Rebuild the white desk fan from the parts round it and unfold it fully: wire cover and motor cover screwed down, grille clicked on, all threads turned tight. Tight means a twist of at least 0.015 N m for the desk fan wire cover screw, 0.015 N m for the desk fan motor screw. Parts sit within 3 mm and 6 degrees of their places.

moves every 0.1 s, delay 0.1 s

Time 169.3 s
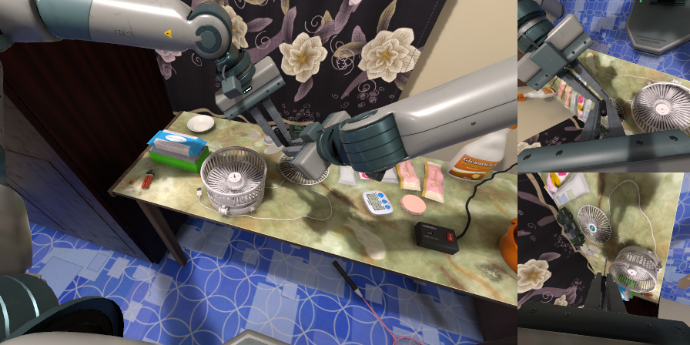C549 R518601357470567568436538433011e611513300 L515595356551586500416550479014e397524342 E517548

hold
hold
R500499499500500500519
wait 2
L500499499
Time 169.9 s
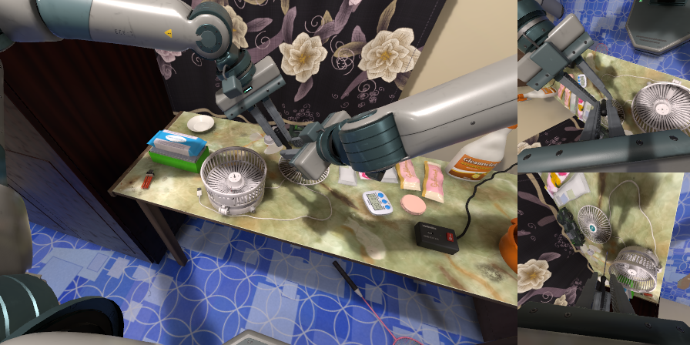C549 R518601357470567567436538433030e611512300 L515594356551586500416550479014e398524342 E517548

hold
hold
R509484483499502503500 L496499498493488502500
R518472470498505507500 L492500497486475504500
R524471470495512515500 L488500495481466506500
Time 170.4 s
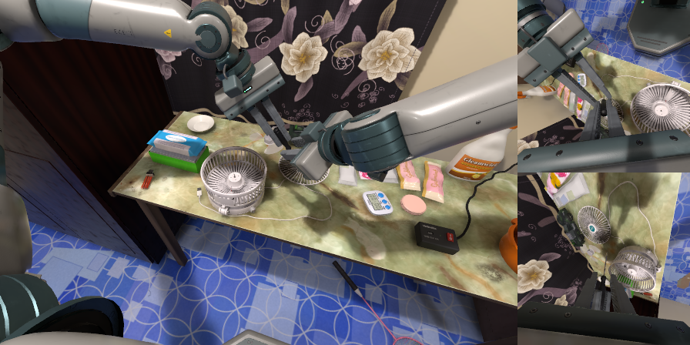C549 R520599354470567567435537434030e611512299 L514595356550586500417548472014e398524342 E517548

R526483480491518523500e545515473 L488500494480462506500e503485496
R525496491488523529500 L487500496480461506500e503483495
R524501498486525531500 L487500497479460506500e503483495
R524503500486525532500 L486500497480460506500
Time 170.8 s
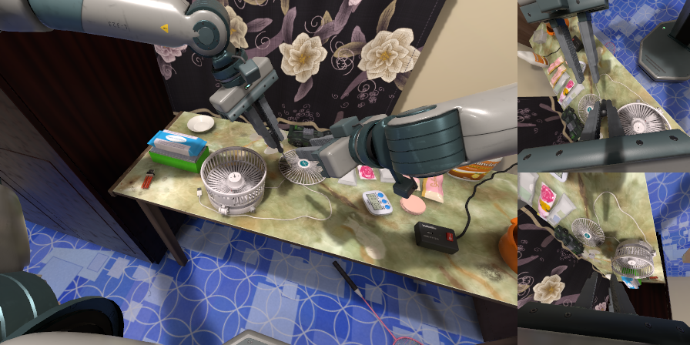C549 R528594349466566567416512447030e625514290 L510595355545589500436532431014e397520341 E517548

R524502500486525531500 L486499496481460507500
R524503500486526531500 L486500495482460507500
R524503500486526531500 L487499496483459507500e505483495
R524503500485527530500 L486500496483459506500e505483494
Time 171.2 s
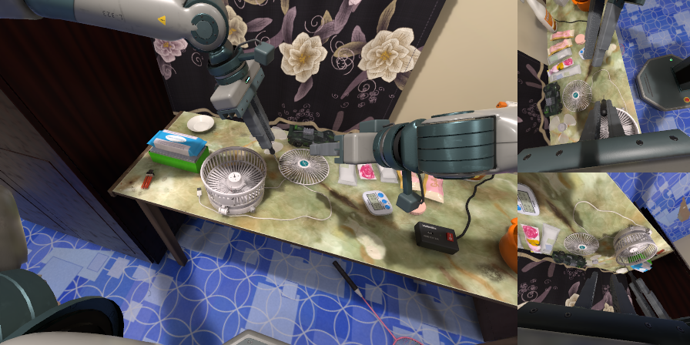C549 R536595349462564567408468479030e641531281 L505595354538593499478507403014e398513338 E517548

R524503501485527530500 L486500496484459506500
R524503500485527530500 L486500496485458506500
R524503500485527530500e520528476 L486500496486458507500
R525503500485527529500 L486500496486458507500e506489497
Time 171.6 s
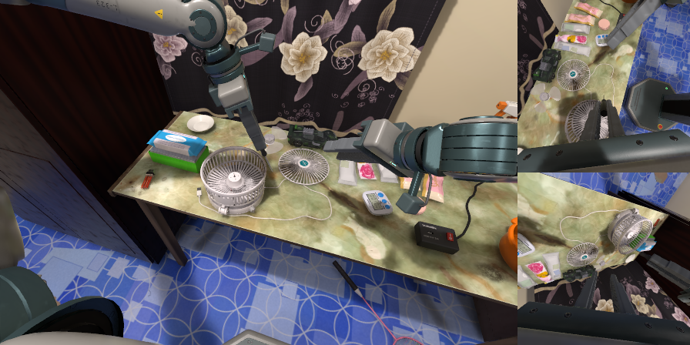C549 R543596349461563567420441510030e647539275 L501595353533594499520492402014e399509336 E517548

R525503501485527529500 L486500496487458507500e503495499
R525503501484528529500 L486500496488457507500e502496499
R525504501484528528500 L486499496489457507500e499500500
R525504500484528528500 L486499496489457507500e500497499
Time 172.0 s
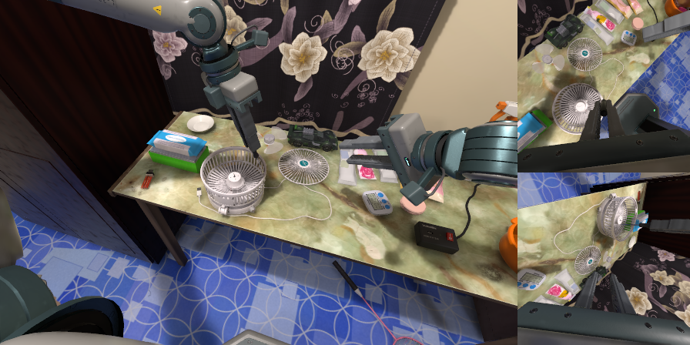C549 R553597350462563568457423547030e654549266 L495596352525597498568481429014e399505335 E517548

R525504500485528528500 L486499496490457506500e503497499
R525504500485529528500 L486500496491456506500e501499500
R526504500485529527500 L486500496492456507500e502497499
R526503501485530527500 L486500497493456507500e501501501
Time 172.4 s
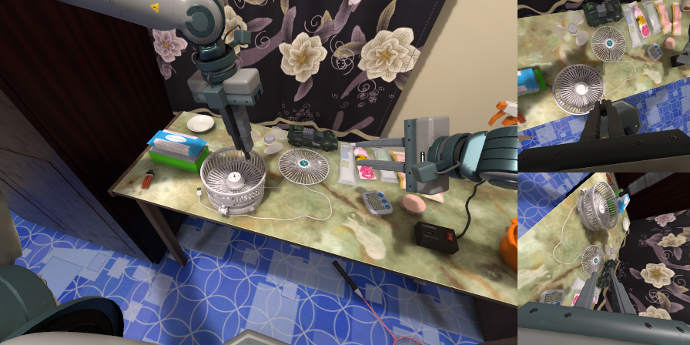C549 R561599350464563569500427568030e657555259 L491596351519598499594482473014e399505334 E517548

R526503501485530527500 L486500497493456507500e501501501
R526504501485530527500 L486499497494456506500
R526504500485530526500 L486500496495456506500e500499500
R527504500485531526500 L486499496496456506500e500500500
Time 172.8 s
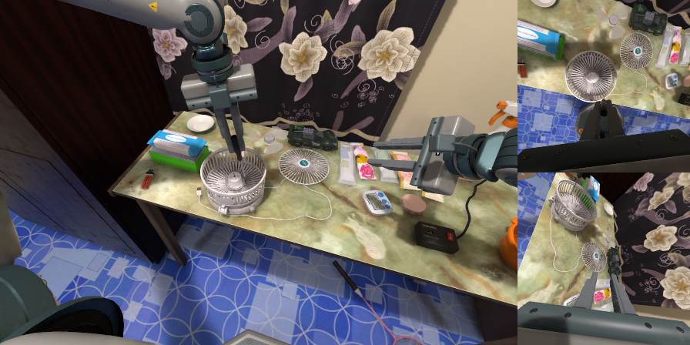C549 R569600351468565569539443572030e659558255 L487596351513599499598487517014e399504334 E517548

R527504500486531525500 L486500496496456506500e501499500
R528505500486532525500 L485500497497455506500e500503502
R527505500487532525500 L485500497498455506500e501500501
R527505500487532525500 L485501496499455506500
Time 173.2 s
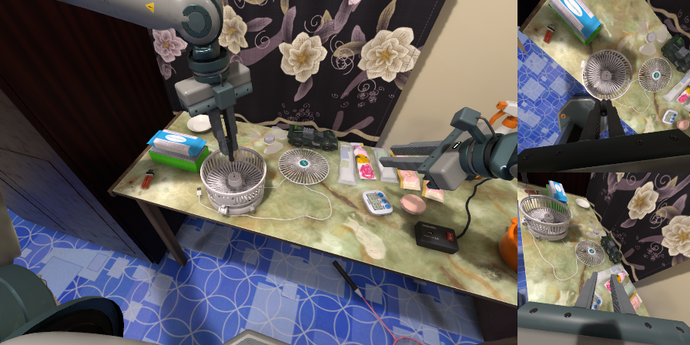C549 R579602351473568568580475555030e660562249 L482596350506600500573496568014e398504334 E517548

R526504500487531523500 L486504496499457506500
R519502500491522516500 L490517497499468504500
R510501499495513509500 L494532498499480503500
L497544499500491501500
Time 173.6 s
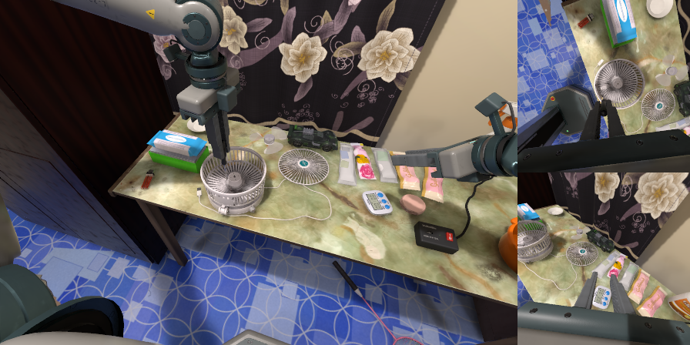C549 R586604352478571567595499532030e661563247 L478601349500600500542500591014e399504335 E517548

L498547499e505532519
L499534499e501529515
hold
hold
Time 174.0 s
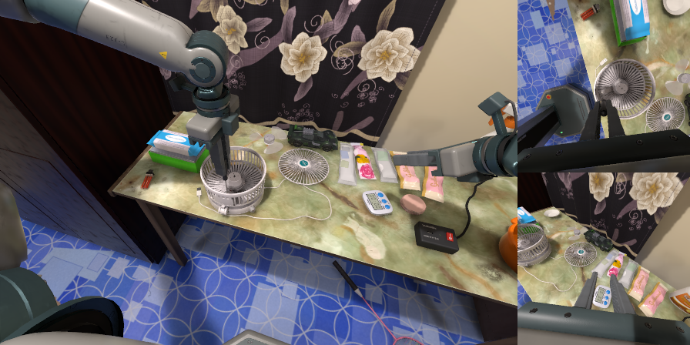C549 R586604351478571567595500531030e661563247 L478613349500600500539500592014e401512339 E517548

hold
L500499499500500500500
hold
L499500499
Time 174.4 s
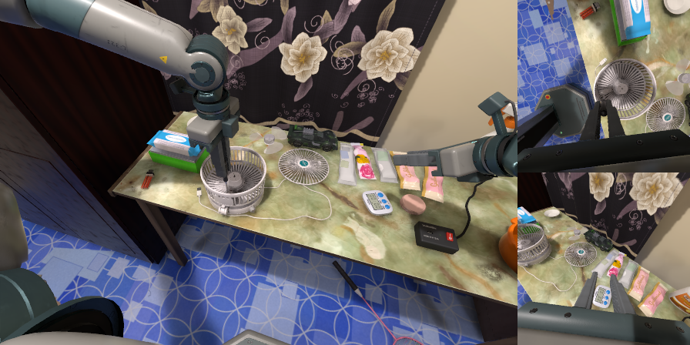C549 R586604351478571567595500531030e661563247 L478613349500600500539500592014e400512339 E517548

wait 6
R499499500 L499499500
R498499500
hold
L499499499
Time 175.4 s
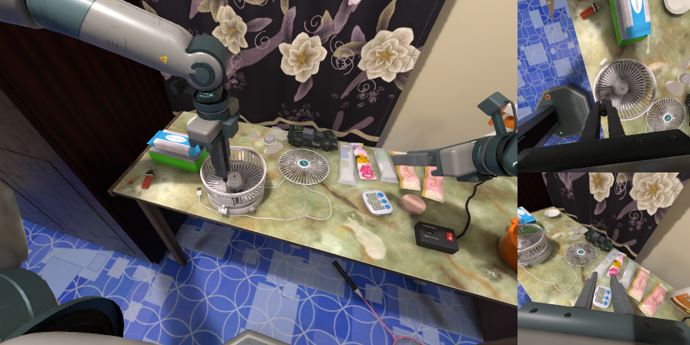C549 R586604352478571567595500531030e661563247 L478614349500600500539500592014e400513339 E517548

hold
hold
L496500497500492500500
L493500496500485500500
L493502496500485500500
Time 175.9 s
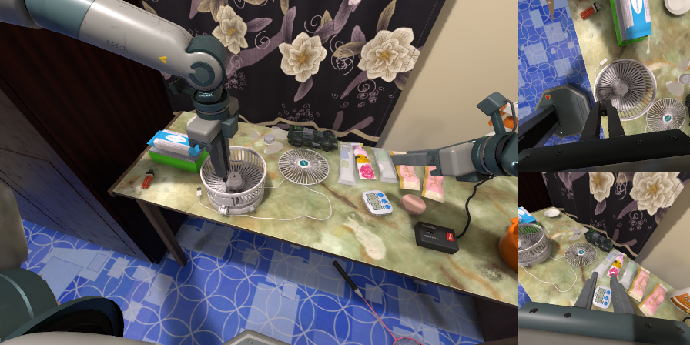C549 R586604352478571567595500531030e661563247 L478614349500600500537500593014e400513339 E517548

L496503497
L498504499
L500504499
hold
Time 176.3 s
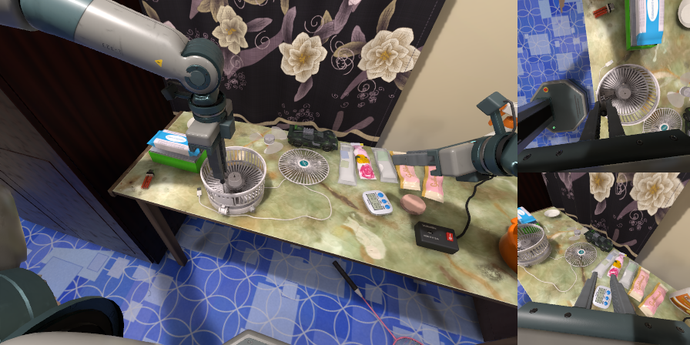C549 R586604352478571567595500531030e661563247 L476615348500600500525500597014e399513339 E517548

hold
L499500499
hold
hold
L499501500
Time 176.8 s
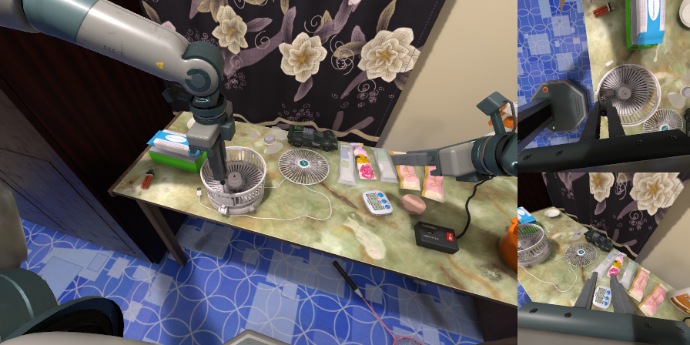C549 R586604352478571567595500531030e661563247 L476616348500600500525500597014e399513339 E517548

L500502501
L500503501
L500503500
L499503500
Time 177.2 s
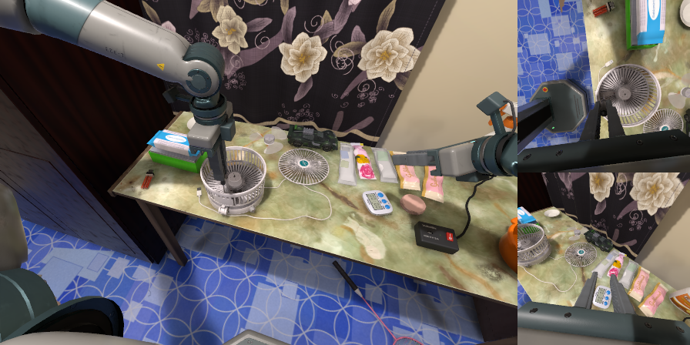C549 R586604352478571567595500531030e661563247 L476617348500600500525500597014e399514339 E517548

L499502499
L499502499
hold
L500503499
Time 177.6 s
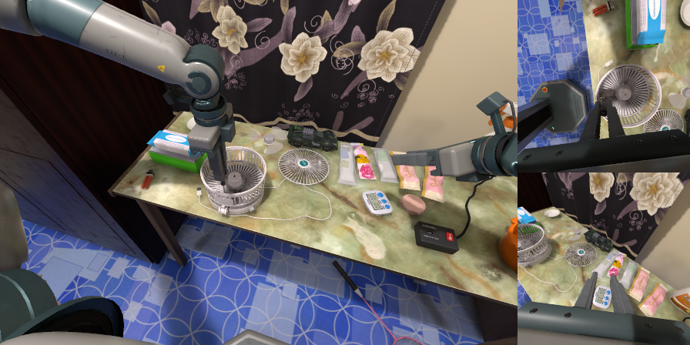C549 R586604352478571567595500531030e661563248 L476617349500600500525500597014e399514340 E517548

hold
hold
hold
L499499499
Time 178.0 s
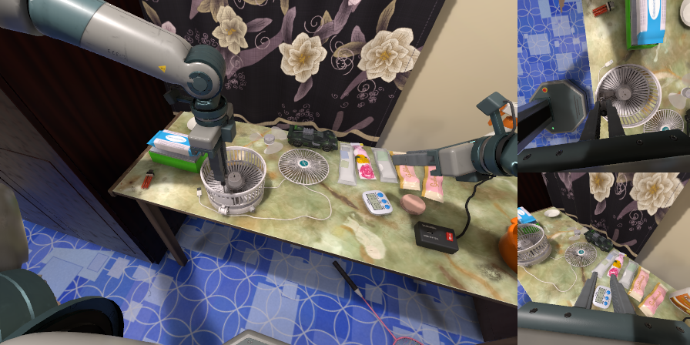C549 R586604352478571567595500531030e661564248 L476617349500600500525500597014e399514340 E517548

L499496498
L499494498
hold
L500497499
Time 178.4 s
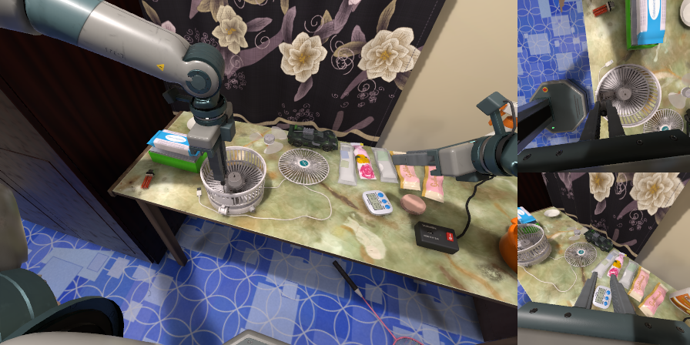C549 R586604352478571567595500531030e661563247 L476616348500600500525500597014e399514339 E517548

L500501499
L500503499
L499503499
L499503499
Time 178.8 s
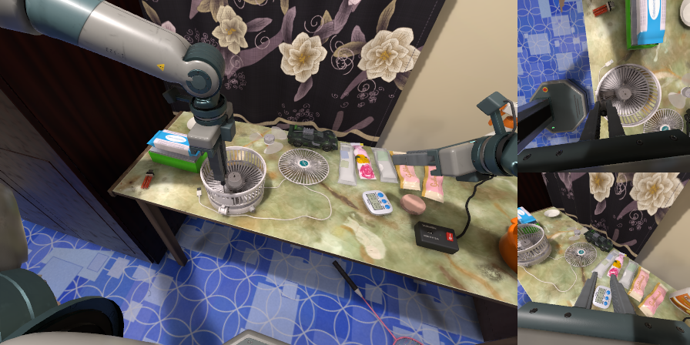C549 R586604352478571567595500531030e661563247 L476617348500600500525500597014e399514339 E517548

L499502499
L499502499
L500502500
hold
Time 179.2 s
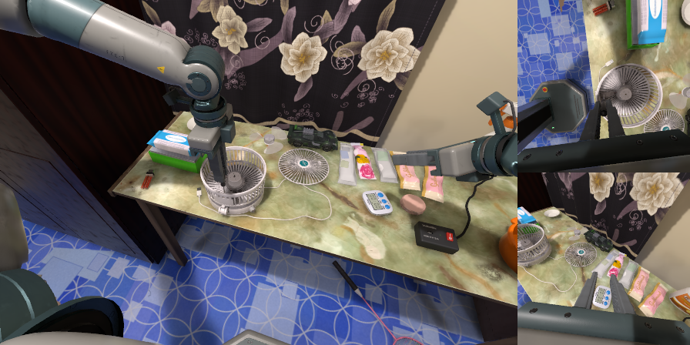C549 R586604352478571567595500531030e661563247 L476617348500600500525500597014e399515340 E517548

hold
hold
L500502499500524500500e491526506
L499502499501547500500e484545508
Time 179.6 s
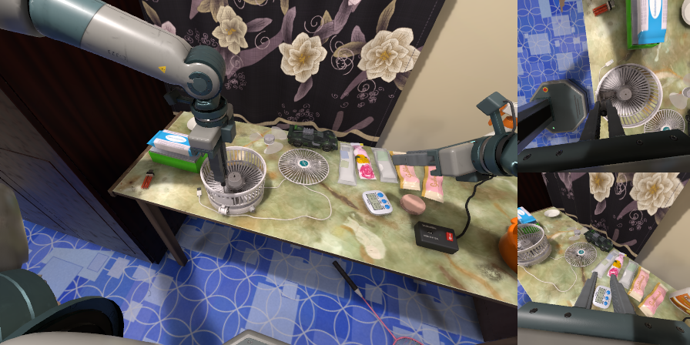C549 R586604352478571567595500531030e661563248 L476617348499600500529500596014e399516340 E517548

L499502500500565499500
L498502500500571499500
L499502500500573499500
L499502499501575500500e498510502
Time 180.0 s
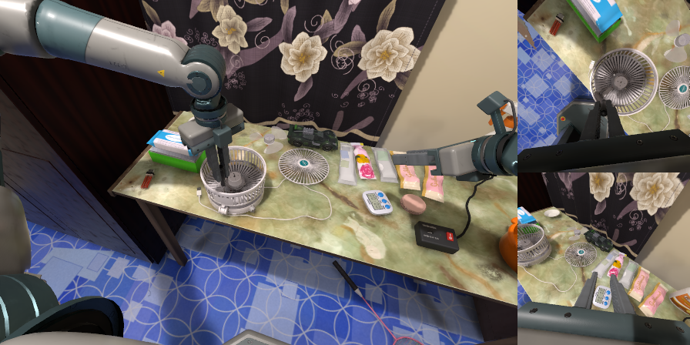C549 R586603352478571567595500531030e661563247 L476617348500600500581500558014e395526342 E517548

L499502499500575500500
L499502500500575500500
L499502500500574500500e501506502
L499502499500575500500
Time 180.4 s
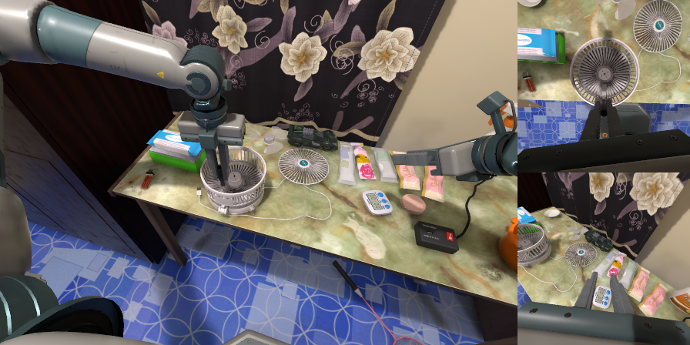C549 R586604352478571567595500531030e661563248 L476617348500600500597500478014e394529342 E517548

L499502499500575500500
L499502499501575500500e500505501
L499502499501574500500
L499502499501574500500
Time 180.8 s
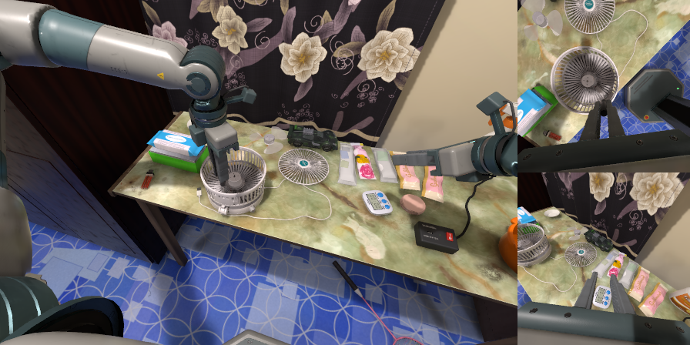C549 R586604352478571567595500531030e661563248 L476617348501600500548499412014e393531342 E517548

L499502500501575501500e501504502
L499502500500575501500
L498502500500575501500
L498502500501574500500e500505501
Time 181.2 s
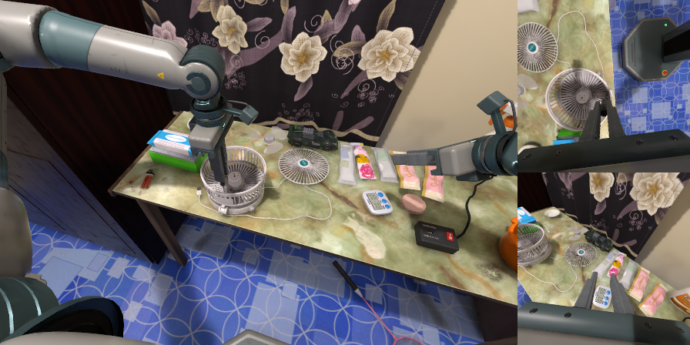C549 R586603352478571567595500531030e661563248 L476617348500600499467500406014e393532342 E517548

L498502499501575500500
L498502499501575500500
L499502500501575500500e502504502
L499502500501574501500
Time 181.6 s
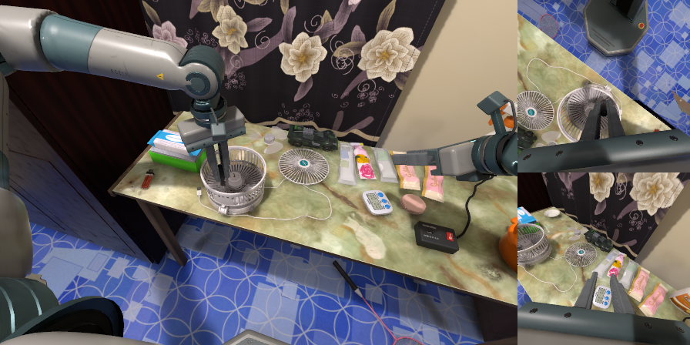C549 R586604352478571567595500531030e661563248 L476617348501600500408500462014e393533343 E517548

L499502500501574500500
L499502500501574500500e502505502
L499502500501575500500
L499502500501575500500e501503501
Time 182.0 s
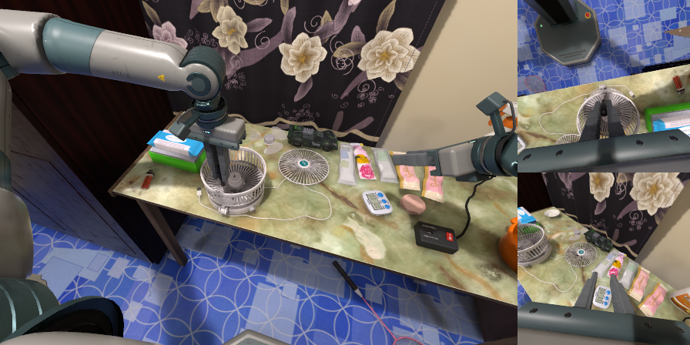C549 R586604352478571567595500531030e661564248 L476618348500600499410501543014e393535343 E517548

L499502500501574500500
L499502500501558500500
L499502500501535500500
hold
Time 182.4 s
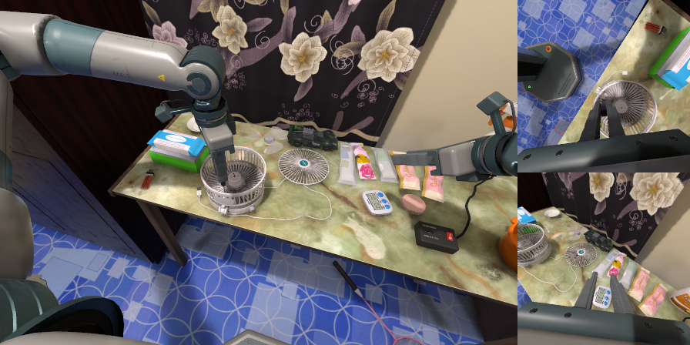C549 R586604352478571567595500531030e661563248 L476617348500600499464501593014e393536343 E517548

hold
hold
hold
hold
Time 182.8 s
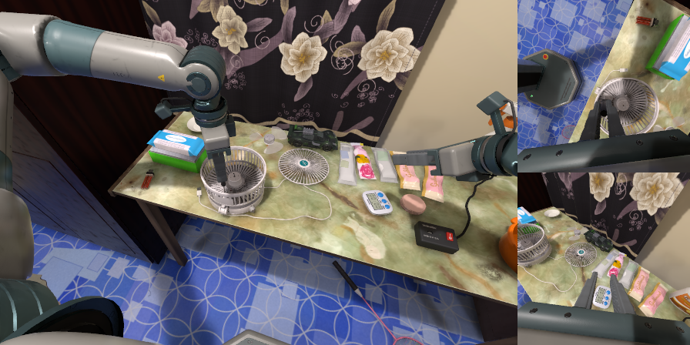C549 R586604352478571567595500531030e661563248 L476617348500600500471500596014e393536343 E517548

hold
hold
L499499500
L499496500501496500500
L499495500501477500500e500493499
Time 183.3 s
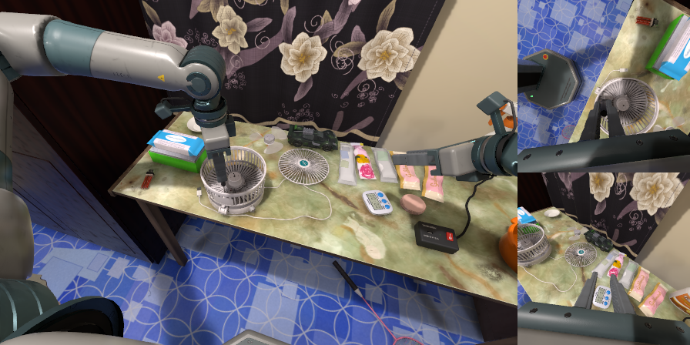C549 R586604352478571567595500531030e661563248 L476617348500600500471500596014e393536343 E517548

L499494499501454500500e500492499
L500495498500437500500e502493500
L500496498500430500500e501494500
L500498499499427500500e501495500
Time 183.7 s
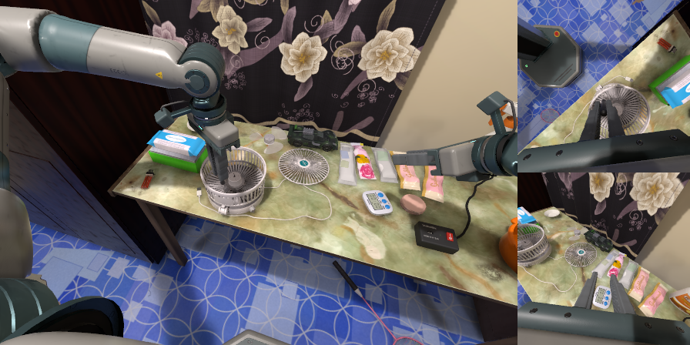C549 R586604352478571567595500531030e661563247 L476616348500600500429500570014e393534342 E517548

L500499500500426500500
L500499500500426500500
L500499499500426500500e500495500
L500499499500426499500
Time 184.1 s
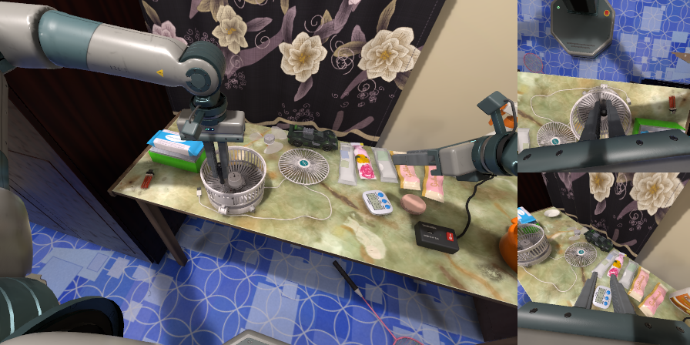C549 R586604352478571567595500531030e661563247 L476616348500600500401500484014e393532342 E517548

L500499499500426499500
L500499499500426500500e501496500
L499499499500426500500
L500499499500426500500e503493500
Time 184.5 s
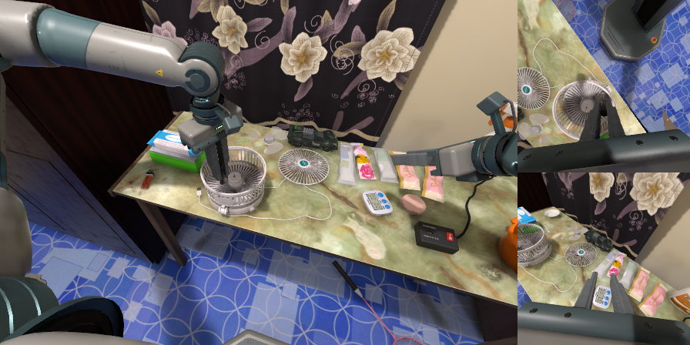C549 R586604352478571567595500531030e661563247 L476616348500600500438500422014e393531342 E517548

R500499499 L500499499500426500500
L500499499500426500500
L499500499500426500500e503495500
L499499500500426500500
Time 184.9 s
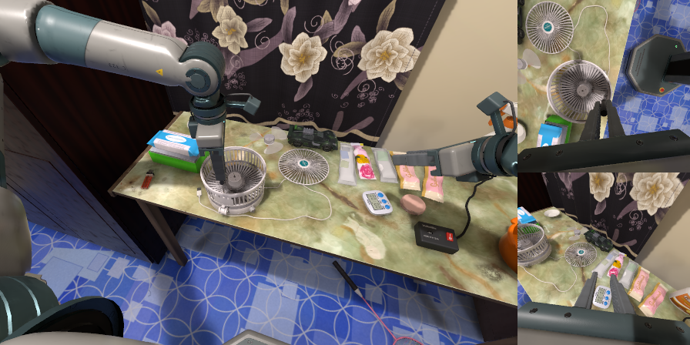C549 R586604352478571567595500531030e661563247 L476616348500600500527500404014e394529342 E517548

L499499499500426500500
L499499499500426500500e504495500
L499500499500426500500
L500499499500426500500e505493500
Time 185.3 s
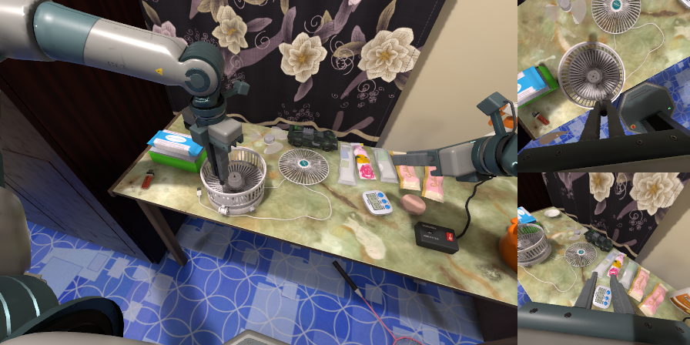C549 R586604352478571567595500531030e661563247 L476616348500600500585500447014e394528342 E517548

L500499499500426500500
L500499499500426500500e505493500
L499499499500426500500
L499499499500426500500e504491499
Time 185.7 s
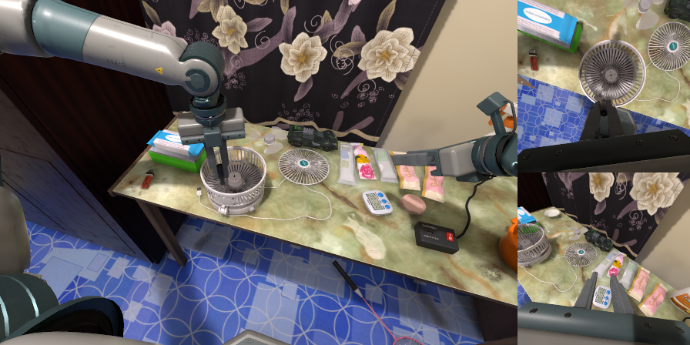C549 R586604352478571567595500531030e661563247 L476616348500600500593500538014e394525341 E517548

L499499499500426500500
L500499500500427500500
L499501499500443500500
L499502499500466500500
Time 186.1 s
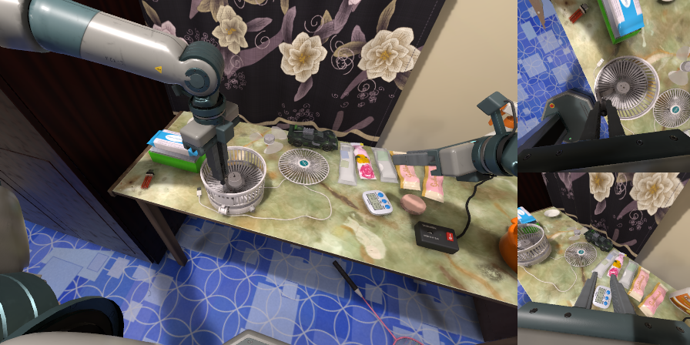C549 R586604352478571567595500531030e661563247 L476616348500600500544500590014e395523341 E517548

L499503499
L500503499
L500503499500499500500
L500503499
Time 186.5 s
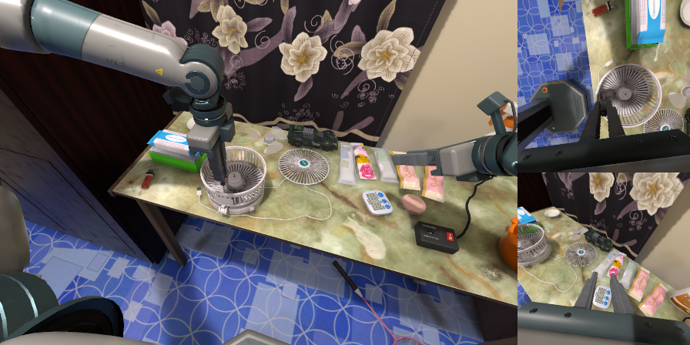C549 R586604352478571567595500531030e661563247 L476617348500600500525500597014e395523341 E517548

hold
L500502500
hold
hold
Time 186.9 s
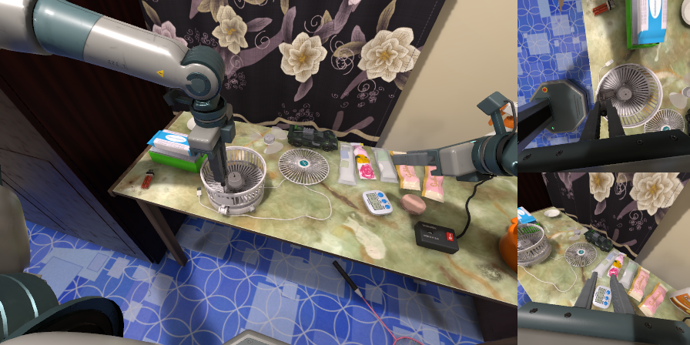C549 R586604352478571567595500531030e661563247 L476618348500600500525500597014e395524341 E517548

L499502500500523500500
L499502500501547500500e497515503
L499502499501565500500
L499502499501572500500
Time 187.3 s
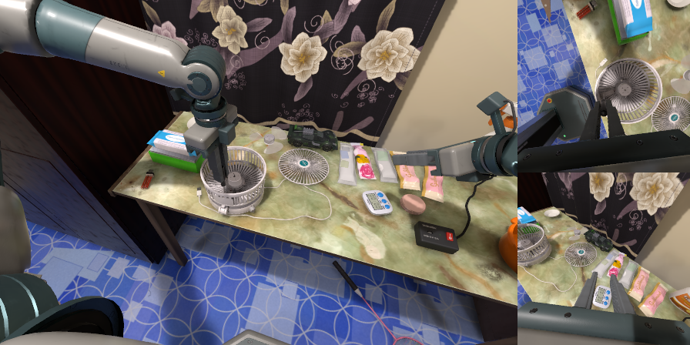C549 R586604352478571567595500531030e661563248 L476618348500600500552500585014e395525342 E517548

L499502500500574500500
L499503500500575500500e499509502
L499503500500575500500
L499503499500575500500
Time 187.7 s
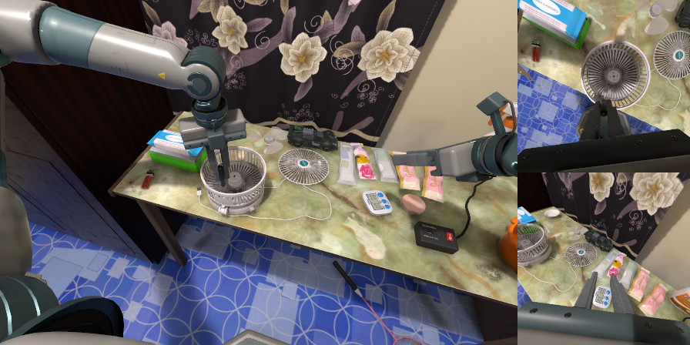C549 R586604352478571567595500531030e661564247 L476618348500600500600500509014e394530342 E517548

L499503499500575500500e501506502
L499503499500575500500
L498503499500575500500
L498503499500575500500e500506501
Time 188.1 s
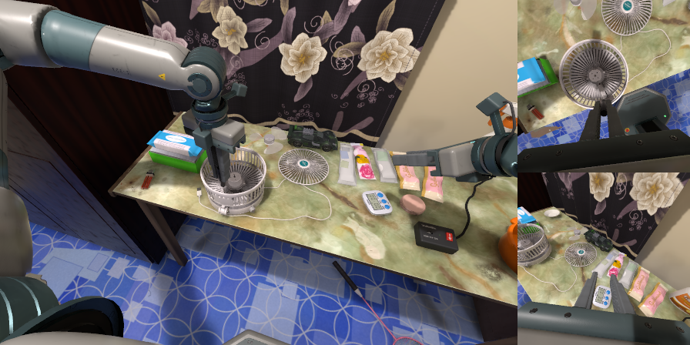C549 R586604352478571567595500531030e661564248 L476618348500600500580500440014e394531343 E517548

L498503499500574500500
L498503499501574500500e501504501
L498503500501575500500
L498503500501575500500
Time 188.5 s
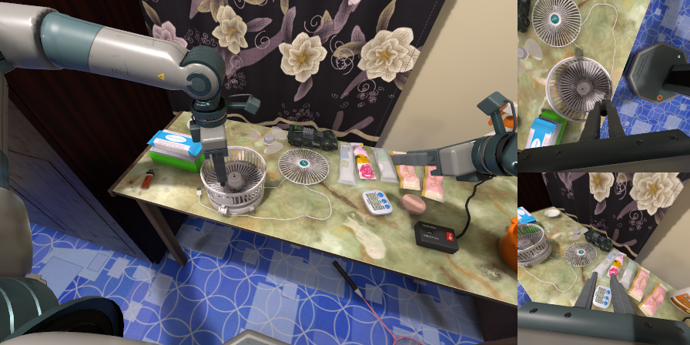C549 R586604352478571567595500531030e661564248 L476618348500600500509500400014e393532343 E517548

L499503500501575500500e500505501
L499503500501575500500
L499503500501575501500
L499503500501575500500e502505502
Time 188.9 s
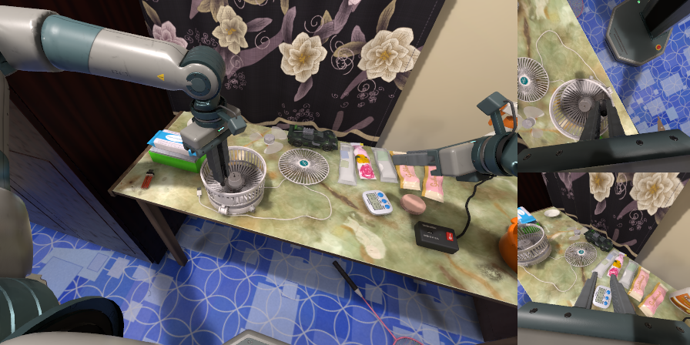C549 R586604352478571567595500531030e661563248 L476618348501600499431500427014e393533343 E517548

L498503500501575500500
L498503500501575500500
L498503500501574500500e500505501
L499503500501574500500
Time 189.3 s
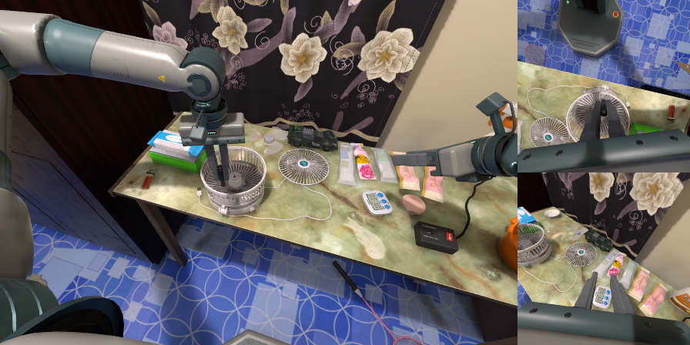C549 R586604352478571567595500531030e661564248 L476618348500600499401500513014e393536343 E517548

L499503500501575500500e501503501
L499503500501575500500
L499503500501574500500
L499503500501558500500e500504501
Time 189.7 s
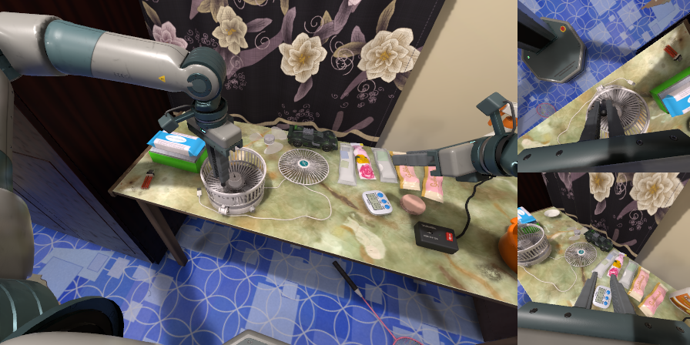C549 R586604352478571567595500531030e661564248 L476618348500600500435500576014e393536343 E517548

L499503500501535500500
hold
hold
L499503500500502499500
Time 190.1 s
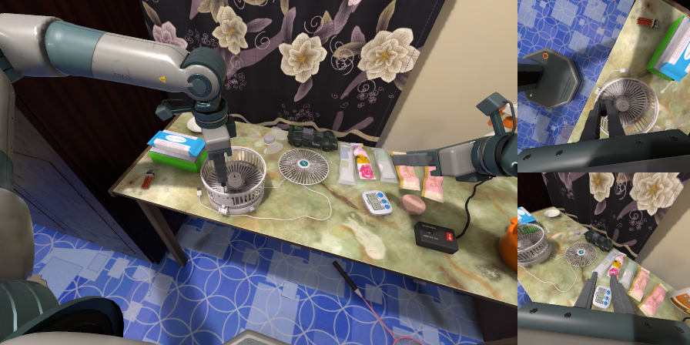C549 R586604352478571567595500531030e661564248 L476618348500600500470500595014e393536343 E517548

hold
hold
hold
L499499500501500500500
